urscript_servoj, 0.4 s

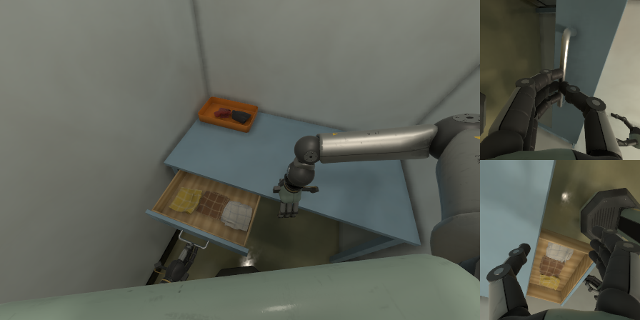R joints 81 47 -109 122 -69 -23 -15, 404 -207 935, 9 0 -100, -100 5 -9, 99, tips 0 -59 145, 23 57 147, 0 57 147, -23 57 147. L joints 6 38 -106 68 67 1 -123, 311 199 714, 83 -40 -39, 35 -18 92, 0, tips 0 7 144, 23 -4 146, 0 -8 147, -23 -4 146. Torso joints 872. Base. Head -6 53. Camera 126 -7 1591, 60 -6 -80, -10 -100 0
servoj([1.4191, 0.8226, -1.9002, 2.1259, -1.2129, -0.3993, -0.2649]) # right
rq_move(54) # right
set_thumb([0.000, -0.059, 0.145]) # right
set_index([0.023, 0.057, 0.147]) # right
set_middle([0.000, 0.057, 0.147]) # right
set_ring([-0.023, 0.057, 0.147]) # right
servoj([0.1066, 0.6658, -1.8485, 1.1865, 1.1661, 0.0187, -2.1510]) # left
rq_move(255) # left
set_thumb([0.000, 0.007, 0.144]) # left
set_index([0.023, -0.004, 0.146]) # left
set_middle([0.000, -0.008, 0.147]) # left
set_ring([-0.023, -0.004, 0.146]) # left
set_torso([0.872])
set_base([0.000, 0.000, 0.0000])
set_head([-0.0987, 0.9188])

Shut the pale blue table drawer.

servoj([1.4187, 0.8218, -1.8996, 2.1193, -1.2113, -0.3953, -0.2702]) # right
rq_move(53) # right
set_thumb([0.000, -0.060, 0.145]) # right
set_index([0.023, 0.058, 0.147]) # right
set_middle([0.000, 0.058, 0.147]) # right
set_ring([-0.023, 0.058, 0.147]) # right
servoj([0.1360, 0.6464, -1.8341, 1.1799, 1.1310, 0.0064, -2.1524]) # left
set_thumb([0.000, 0.003, 0.142]) # left
set_index([0.023, -0.002, 0.145]) # left
set_middle([0.000, -0.003, 0.145]) # left
set_ring([-0.023, -0.003, 0.145]) # left
set_base([0.000, 0.000, 0.0004])
